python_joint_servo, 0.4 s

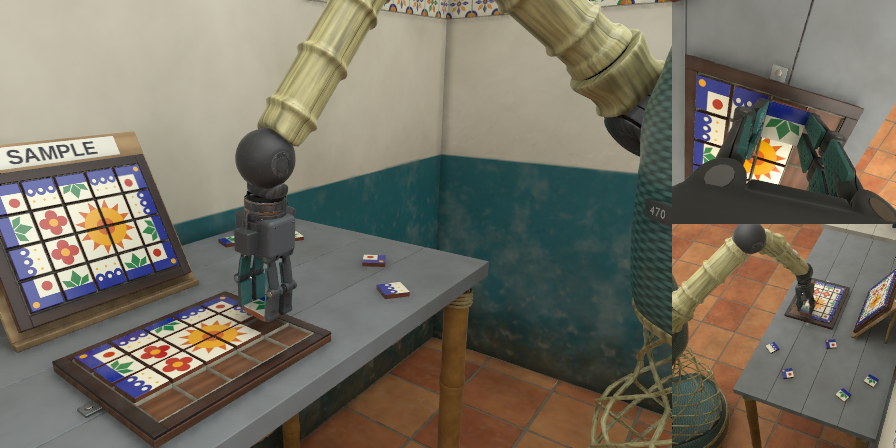R joints 133 2 17 100 -32 -36 -9, 772 -102 61, 6 -7 -100, -71 70 -9, 49. Torso joints 621. Base. Camera 722 671 410, -8 -96 -28, -100 9 -1
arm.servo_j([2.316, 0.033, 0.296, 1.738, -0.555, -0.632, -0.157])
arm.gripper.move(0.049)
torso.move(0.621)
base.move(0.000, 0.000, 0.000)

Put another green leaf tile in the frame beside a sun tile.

arm.servo_j([2.309, 0.038, 0.302, 1.733, -0.558, -0.629, -0.170])
arm.gripper.move(0.041)
